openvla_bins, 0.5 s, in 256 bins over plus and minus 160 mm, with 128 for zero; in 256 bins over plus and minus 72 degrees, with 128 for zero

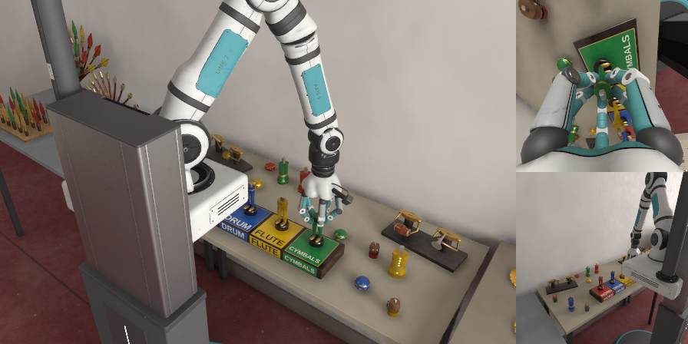R 168 126 1257, 1 84 54, -94 -18 29, 29, tips 0 -21 146, 20 -6 147, 14 18 147, -14 20 146, -18 -6 147. Base. Camera 905, 0 -85 -53

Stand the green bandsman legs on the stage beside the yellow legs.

128 128 128 128 128 128 82 128 117 128 138 124 128 134 136 128 122 137 128 116 124 128 128 128 128
